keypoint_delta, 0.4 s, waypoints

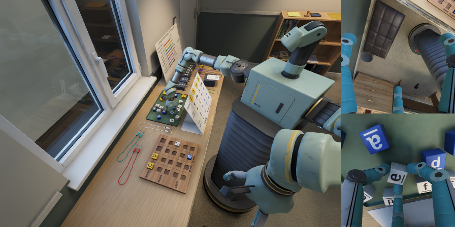R -45 990 945, 0 100 0, 92 0 39, 32, tips 0 -23 147, 22 13 147, -21 12 147. L 182 468 116, 0 100 0, -59 0 81, 142, tips 0 82 147, 71 -41 147, -71 -41 147. Base. Camera 1820, -4 73 68, 100 6 0

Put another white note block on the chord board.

R498455472514500507486500492t500504497i493496497m506497497 L500500501500499499500500499 B500500500
